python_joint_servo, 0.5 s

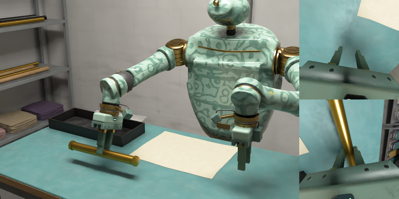R joints 84 25 -56 66 85 -105 -25, 710 -227 67, 35 0 -94, 94 -1 35, 27. L joints 89 27 -61 72 121 -137 0, 619 210 85, -1 2 -100, -100 0 1, 40. Torso joints 225. Camera 1614 452 604, -83 -46 -31, -48 88 -2
right.servo_j([1.467, 0.444, -0.982, 1.157, 1.492, -1.838, -0.437])
right.gripper.move(0.027)
left.servo_j([1.545, 0.470, -1.066, 1.259, 2.112, -2.387, 0.004])
left.gripper.move(0.040)
torso.move(0.225)

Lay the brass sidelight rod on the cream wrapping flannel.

right.servo_j([1.483, 0.437, -1.092, 1.571, 1.671, -2.092, 0.097])
right.gripper.move(0.000)
left.servo_j([1.544, 0.470, -1.066, 1.260, 2.111, -2.387, 0.004])
